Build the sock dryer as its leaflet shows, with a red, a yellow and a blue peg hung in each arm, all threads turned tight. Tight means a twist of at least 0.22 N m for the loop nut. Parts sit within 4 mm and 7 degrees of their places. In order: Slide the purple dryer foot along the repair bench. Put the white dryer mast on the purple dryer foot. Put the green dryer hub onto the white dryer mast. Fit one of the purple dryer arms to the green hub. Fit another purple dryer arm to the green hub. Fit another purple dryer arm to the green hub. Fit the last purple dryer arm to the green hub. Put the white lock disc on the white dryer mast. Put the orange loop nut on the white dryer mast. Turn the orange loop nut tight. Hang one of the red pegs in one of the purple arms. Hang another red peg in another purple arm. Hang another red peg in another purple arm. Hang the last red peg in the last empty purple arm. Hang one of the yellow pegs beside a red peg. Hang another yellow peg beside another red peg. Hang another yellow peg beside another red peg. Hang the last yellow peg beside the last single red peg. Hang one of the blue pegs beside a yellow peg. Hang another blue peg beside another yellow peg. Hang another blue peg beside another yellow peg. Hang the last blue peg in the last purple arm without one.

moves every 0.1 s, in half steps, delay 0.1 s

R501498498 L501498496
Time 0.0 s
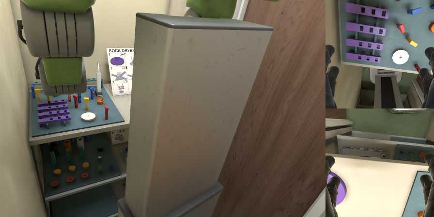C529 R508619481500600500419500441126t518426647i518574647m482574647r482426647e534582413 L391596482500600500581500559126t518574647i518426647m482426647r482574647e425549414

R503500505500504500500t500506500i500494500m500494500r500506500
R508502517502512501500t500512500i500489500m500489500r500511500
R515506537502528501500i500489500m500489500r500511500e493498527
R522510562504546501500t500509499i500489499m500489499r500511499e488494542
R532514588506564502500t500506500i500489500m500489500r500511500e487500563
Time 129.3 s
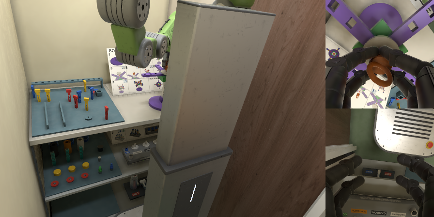C529 R544699484510598482421497439050t518467647i518533647m482533647r482467647e571594442 L519594541495600502468500405000t520506643i518491644m482489644r482511645e497549469

L499502496
hold
hold
L501500496
L499504496
hold
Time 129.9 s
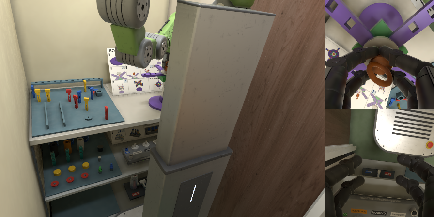C529 R544699484510598482421497439050t518467647i518533647m482533647r482467647e571594442 L519595541495600502468501405000t520506643i518491644m482489644r482511645e496550469

L498500498
hold
hold
L499496496500526500500
L497496496498556498500
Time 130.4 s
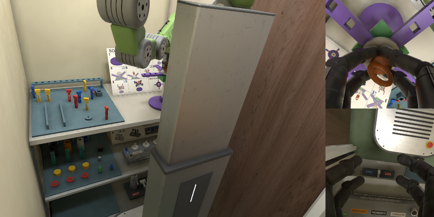C529 R544699484510598482421497439050t518467647i518533647m482533647r482467647e571594442 L519595541495600503466501406000t520506643i518491644m482489644r482511645e496550469

L497496496498584498500
L497496496498600498500
Re500500498 L497496496496608499500e494474499
L496496498496612499500
L498494498496612499500
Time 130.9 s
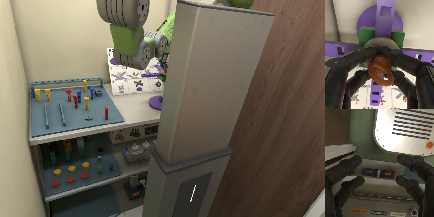C529 R544699484510598482421497439050t518467647i518533647m482533647r482467647e571594442 L519595541500600502404500471000t520506643i518491644m482490644r482511645e494547468

L498494498496610499500
L498494498496610501500
L499496496498610502500
L499496494500612500500
L499496494500612500500e500490502
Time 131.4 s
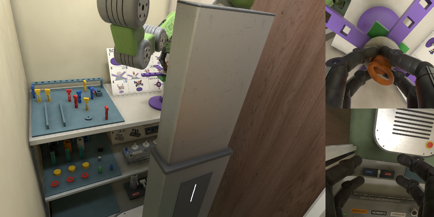C529 R544699484510598482421497439050t518467647i518533647m482533647r482467647e571594442 L519595541501600501424500565000t520506643i518491644m482490644r482511645e494541468

L499496496500610502500e501494504
L498496498500610502500e503498506
L498496498500610502500
Re500500500 L499496496500612502500e501498504
L499496496500610502500
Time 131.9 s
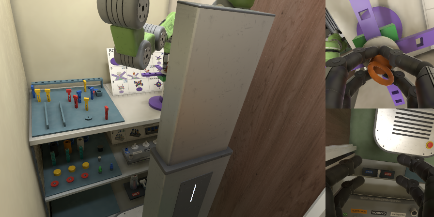C529 R544699484510598482421497439050t518467647i518533647m482533647r482467647e571594441 L519595541501600500505500600000t520506643i518491645m482490644r482511645e494541468

L499496496502610502500e502498502
L498496498502612500500e502498502
L498496498502612500500e502500502
L498496498502610502500e502500502
L498496498502610502500e502498500
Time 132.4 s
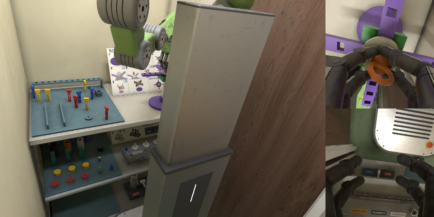C529 R544699484510598482421497439050t518467647i518533647m482533647r482467647e571594441 L519595541501600500587500550000t520506643i518491644m482490644r482511645e494541468

Re500498502 L498496498502610500500e502504500
L498496498502612500500
Re500498502 L499496496502612500500e500502498
L501496496502608500500
L500496498502592498500
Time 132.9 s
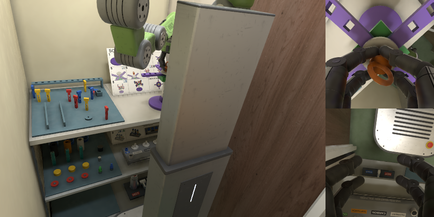C529 R544699484510598482421497439050t518467647i518533647m482533647r482467647e571594442 L518595541500600499584500445000t520506643i518492644m482490644r482511645e494541468

L500496498502572498500
L498496498502542498500
hold
hold
L501496496
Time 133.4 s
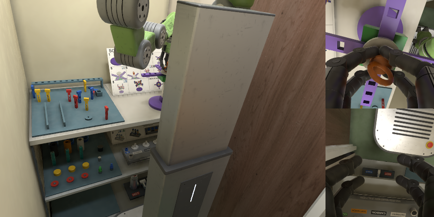C529 R544699484510598482421497439050t518467647i518533647m482533647r482467647e571594442 L518595541500600500561500420000t520506643i518492644m482490644r482511645e494539468

Lt499487493i500526484m500526485
L501496496500498500500t499494496i500517490m500518491r500479489
L500496498500496500500t499507502i500500499m500501499r500497498
Lt499516504i500487502m500488502r500511501
L498496498502494498500t499517503i500484502m500486502r500512501
L499496496502488498500t498516503i500483502m500486502r500513501
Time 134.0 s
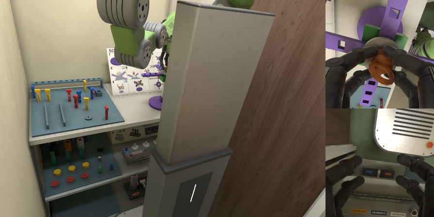C529 R544699484510598482421497439050t518467647i518533647m482533647r482467647e571594442 L519595541500600500563500422019t520518646i518483646m482482646r482519646e494539468

L499498494500480500500t498511501i500492501m500493501r500509500
L499498496500464500500t499502500i500498500m500498500r500502500
L498500498500442500500t500498500i500501500m500501500r500499500
L498500498500418500500t500496500r500497500
L499500496500400500500
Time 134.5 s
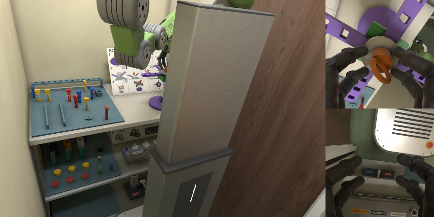C529 R544699484510598482421497439050t518467647i518533647m482533647r482467647e571594442 L518595541500600500590500456033t519525647i518476646m482476646r482525646e494541468

L499498496500394500500
L501498496500392500500
L501498496500390500500
L501498496500390500500
L498498498500390500500
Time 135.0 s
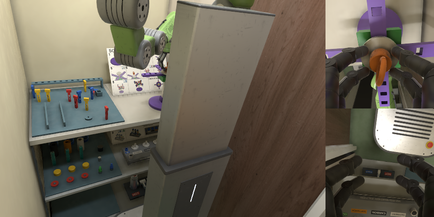C529 R544699484510598482421497439050t518467647i518533647m482533647r482467647e571594442 L519595541500600500586500550032t519524647i518476646m482477646r482524646e494547469

L498498498500392500500
L498498498500392500500
L501498496500390500500
L501498496500390500500
L498500498500392500500
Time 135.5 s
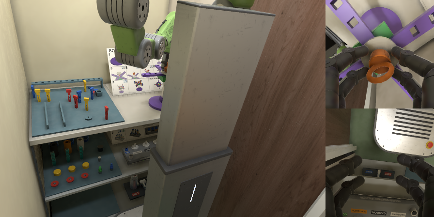C529 R544699484510598482421497439050t518467647i518533647m482533647r482467647e571594442 L519595541500600500505500600032t519524647i518476646m482477646r482524646e495551470

L498498498500392500500
L498498498500390500500
L501498496500390500500
L501498496500392500500
L498498498500392500500
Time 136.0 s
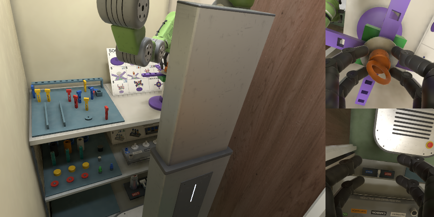C529 R544699484510598482421497439050t518467647i518533647m482533647r482467647e571594442 L519595541500600500419500559032t519524647i518476646m482477646r482524646e495555471

L498500498500392500500
L498498498500390500500e499502504
L499498496500390500500e500498502
L499498496500390500500e498496502
L501500496500392498500
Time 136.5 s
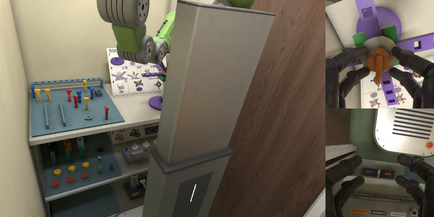C529 R544699484510598482421497439050t518467647i518533647m482533647r482467647e571593442 L518595541500600500403500474032t519524647i518476646m482477646r482524646e495556471

Re500502502 L501498496500390498500e498498500
L498498498500390500500
L498498498500390500500e500500502
L498498498500390500500e500500502
L499498496500392500500
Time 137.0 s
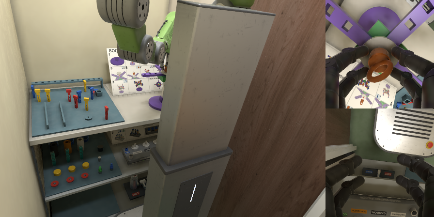C529 R544699484510598482421497439050t518467647i518533647m482533647r482467647e571593442 L518595541500600500479500402032t519524647i518476646m482477646r482524646e495557472

L499498496500394500500
L501498496500408500500
L500498498500428500500
L498498498502460500500
hold
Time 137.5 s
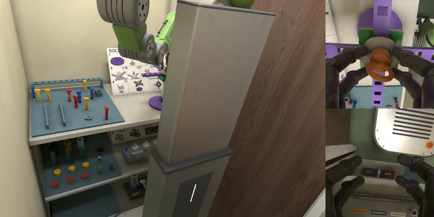C529 R544699484510598482421497439050t518467647i518533647m482533647r482467647e571593442 L519595541500600500549500413032t519524647i518476646m482477646r482524646e496559472

hold
hold
Lt500495500i500505500m500505500r500495500
Li500510500m500510500r500490500
Lt500495500m500506500r500494500
Lt500495500i500505500m500505500r500495500
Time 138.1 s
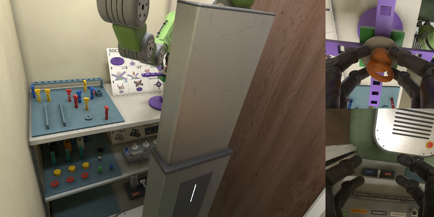C529 R544699484510598482421497439050t518467647i518533647m482533647r482467647e571593442 L518595541500600500549500413020t519519647i518483646m482483647r482517646e496559472

Lt500497500i500501500m500501500r500499500
Lt500492497i500510496m500512496r500489496
Lt500485493i500522490m500522490r500478490
Lt500491496i500515494m500515494r500485494
L500496498500514500500t500492497i500513495r500486495
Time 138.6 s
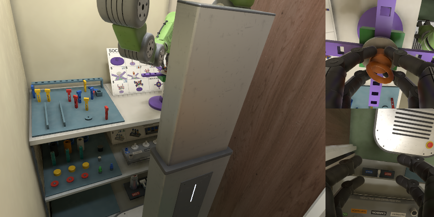C529 R544699484510598482421497439050t518467647i518533647m482533647r482467647e571594442 L518595541500600500549500413008t519513645i518489645m482490645r482512645e496559472

L501496496500540500500t500491497i500513495m500512495r500485494
L501496496500570500500i500514494m500513495
Re500502500 L501496496500596500500t499492497i500514494m500512495r500486494e499482496
L501496496500610500500i500513494
L501496496500614498500t499493497i500513495m500511495r500487495
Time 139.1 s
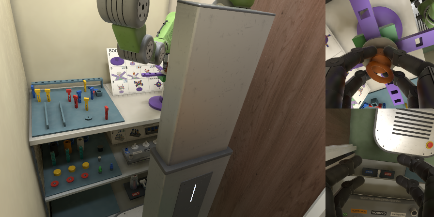C529 R544699484510598482421497439050t518467647i518533647m482533647r482467647e571594442 L519595541500600500484500401008t519512645i518488645m482489645r482512645e495556471

L501496496500614498500
L499496496500616500500t500494497i500511495m500510496r500488495
L499498496502614500500i500511496m500509497r500489496
L501498496502614500500t500495498i500510496m500508497r500490496
L501496496500616500500i500509496
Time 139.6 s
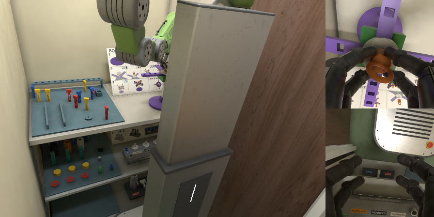C529 R544699484510598482421497439050t518467647i518533647m482533647r482467647e571594442 L519595541500600500411500454009t519513645i518488646m482489645r482512646e495554470

L499496496500614500500
Re500500500 L499498496500614500500m500508497e499474496
L499498496500614500500
L499498496500614500500t499495498m500507497r500491496
L498496498500614500500
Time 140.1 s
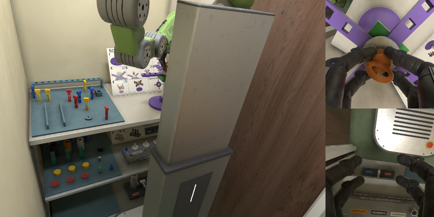C529 R544699484510598482421497439050t518467647i518533647m482533647r482467647e571594442 L519595541500600500421500562009t519513646i518488646m482489645r482512646e495548469

L498496498500616500500t499496498
L501498496500616500500
L499498496502614500500
L499496496502614500500t500494498i500510496m500509497r500489496
L499496496500616500500t500492497i500512495m500511496r500487495
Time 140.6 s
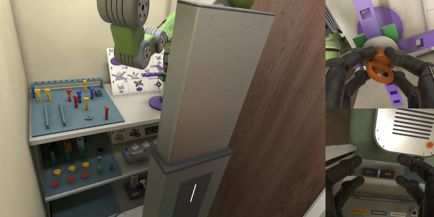C529 R544699484510598482421497439050t518467647i518533647m482533647r482467647e571594442 L519595541500600500513500599009t518513646i518488645m482489645r482512645e494543468

L500496498500616500500m500511495
L498498498500616500500e500492500
L499496496500614500500t500494497i500511495m500510495r500488495e500500500
L499496496502614500500t500495498i500510496m500508497r500489496e500504500
L501496496502614498500r500490496e500500500
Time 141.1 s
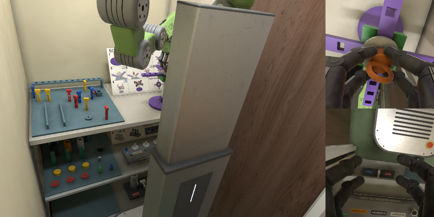C529 R544699484510598482421497439050t518467647i518533647m482533647r482467647e571594441 L519595541500600500588500547008t519513645i518488645m482489645r482512645e494541468

L501496496500614498500r500489496e500500502
L499498496500616500500t499495498
Re500500500 L498498498500606500500r500490496e500502502
L500496498500588500500
L500496498500558500500i500509496m500507497
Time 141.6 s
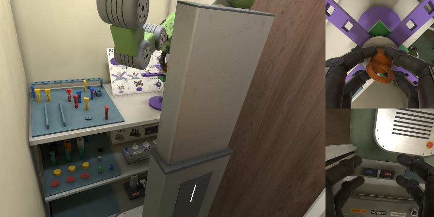C529 R544699484510598482421497439050t518467647i518533647m482533647r482467647e571594441 L519595541500600500584500446009t519513646i518488645m482489645r482512646e494541468

L499498496500528500500
hold
L499496496
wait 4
L501494496
hold
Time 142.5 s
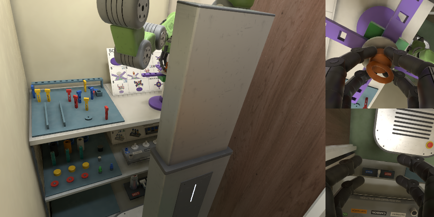C529 R544699484510598482421497439050t518467647i518533647m482533647r482467647e571594441 L519595541500600499577500437009t519513646i518488645m482489646r482512646e494540468

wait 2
L499496496502498498500t500498499i500505498m500504498r500495498
L499496496502496498500t500499500i500501500m500501500r500499500
L499496496500496500500t500501500i500499500m500499500r500501500
L498496498500494500500t500502500i500498500m500498500r500502500
L500496498500490500500t500502500i500498500m500498500r500502500
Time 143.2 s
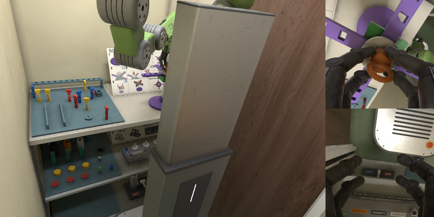C529 R544699484510598482421497439050t518467647i518533647m482533647r482467647e571594441 L519595541500600500579500439012t519515646i518486646m482487646r482514646e494540468

L498496498500482500500t500503500i500497500m500497500r500503500
L499496496500462500500t500508500i500491500m500490500r500509500
L499498496500440500500t500508500i500490500m500489500r500511500
L499500496500416500500t500505500m500492500r500509500
L499500496500398500500i500497500r500503500
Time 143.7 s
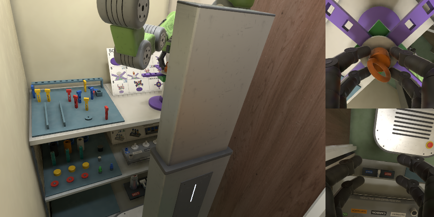C529 R544699484510598482421497439050t518467647i518533647m482533647r482467647e571594441 L519595541500600500598500478031t519523646i518477646m482477646r482524646e494543468

L501500496500390500500
L500500498500388500500
L500498498500388500500
L499498496500388500500
L499498496500388500500
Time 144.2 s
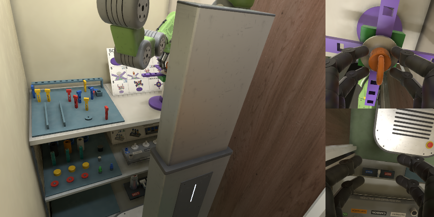C529 R544699484510598482421497439050t518467647i518533647m482533647r482467647e571594441 L519595541500600500570500571031t519523646i518476646m482476646r482524646e495548469

L498500498500386500500
L498498498500388500500
L500498498498388500500
L501498496498388500500
L499498496500388500500
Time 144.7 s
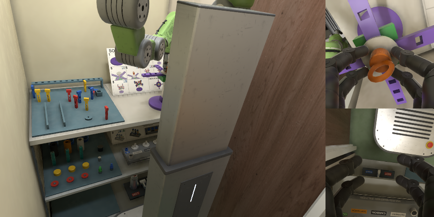C529 R544699484510598482421497439050t518467647i518533647m482533647r482467647e571594441 L519595541500600500476500597031t519523646i518476646m482476646r482524646e495553470

L499498496500388500500
L498500498500388500500
L498498498500388500500
L500498498500388500500e501504504
L501500496498388500500
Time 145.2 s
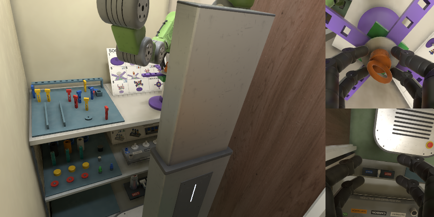C529 R544699484510598482421497439050t518467647i518533647m482533647r482467647e571594441 L519595541500600500408500539031t519523646i518476646m482476646r482524646e495556471

L499498496500388500500e499500504
L498498498500388500500e500498502
L498498498500388500500
Re500502500 L499498496500388500500e500500502
L499498496500388500500
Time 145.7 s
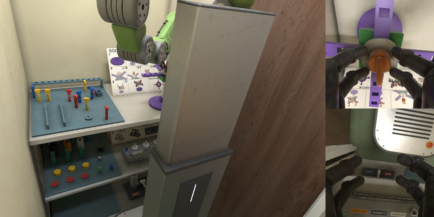C529 R544699484510598482421497439050t518467647i518533647m482533647r482467647e571594442 L519595541500600500425500434031t519523646i518476646m482476646r482524646e495556471

L501500496500388500500e500500502
L500498498500388500500e500498500
L499498496500388500500
L499500496500390500500
L498498498502406500500
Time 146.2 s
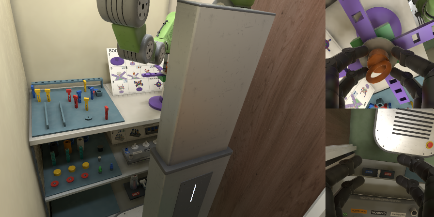C529 R544699484510598482421497439050t518467647i518533647m482533647r482467647e570593442 L519595541500600500516500401031t519523646i518476646m482476646r482524646e496557472

L498498498502426500500
L498498498500458500500
hold
L501498496
hold
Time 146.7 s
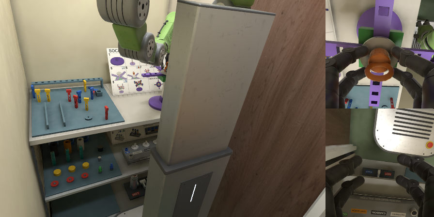C529 R544699484510598482421497439050t518467647i518533647m482533647r482467647e570593442 L519595541500600500549500413031t519523646i518476646m482476646r482524646e496558472

hold
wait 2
L497500496
hold
hold
L500498498
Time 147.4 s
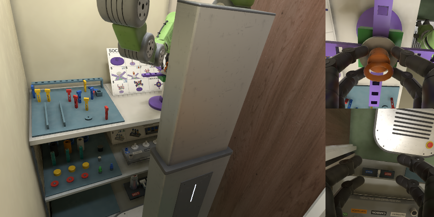C529 R544699484510598482421497439050t518467647i518533647m482533647r482467647e570593442 L519595541500600500548500412031t519523646i518476646m482476646r482524646e496559472

hold
Lt500495500i500504500m500504500r500495500
Lt500490500i500510500m500510500r500490500
Lt500497499i500505499m500505499r500495499
Lt500489496i500518494m500518494r500482494
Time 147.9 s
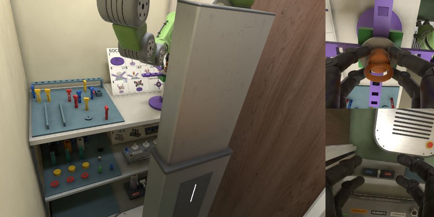C529 R544699484510598482421497439050t518467647i518533647m482533647r482467647e570593442 L519595541500600500548500412018t519516646i518483646m482482646r482517646e496559472

Lt500498501i500502501m500502501r500498501
Lt500499502i500501502m500498502r500499502
Lt500497499i500507498m500506498r500493498
Lt500487493i500522489m500522489r500478489
L499500496500514500500t500479489i500531483m500531484r500469483
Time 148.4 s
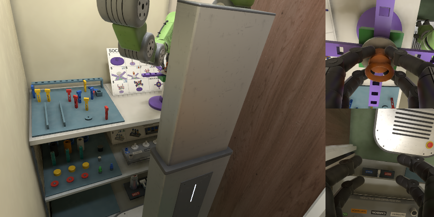C529 R544699484510598482421497439050t518467647i518533647m482533647r482467647e570593442 L519595541500600500548500412008t519512645i518488645m482488644r482512645e496559472

L498496498502540498500t499483493i500525488m500524489r500474487
L498494498502570498500t499486494i500522489m500521490r500477488
L499494496500596500500t499488495i500520491m500518492r500479490
Re500502502 L501494496500610500500t499491496i500516493m500515494r500483493e500476498
L501496496500614500500t499493498i500513495m500511496r500486495
